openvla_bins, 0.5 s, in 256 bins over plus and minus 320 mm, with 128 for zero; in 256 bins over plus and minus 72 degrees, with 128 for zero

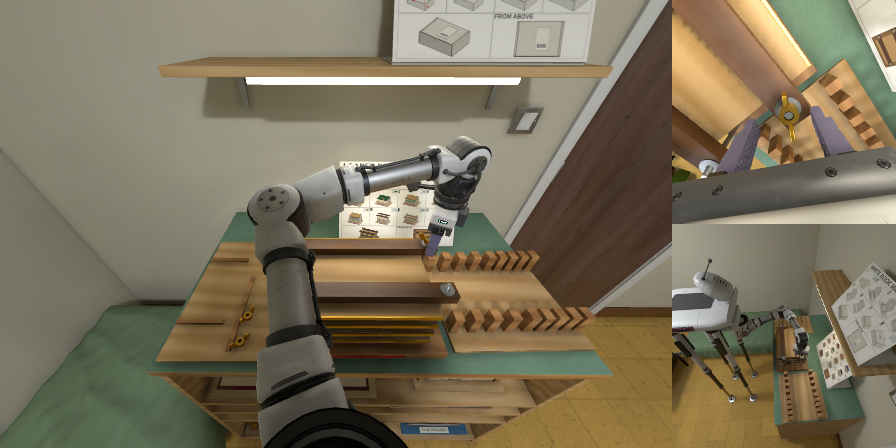R 243 46 588, -2 77 64, 45 -56 69, 60. Base. Head 0 39. Camera 613, 0 -78 -63

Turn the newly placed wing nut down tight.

118 137 116 128 106 109 140 128 128 128 128 128
